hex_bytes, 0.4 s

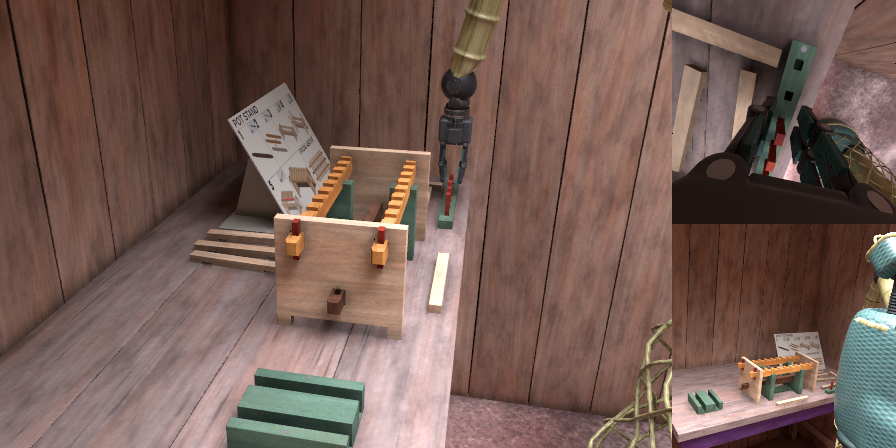R 301 548 1586, 0 100 0, 98 0 -22, 30. Base. Camera 621, 0 40 92, 100 0 0

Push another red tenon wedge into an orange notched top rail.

800800800800800800FB5800800800
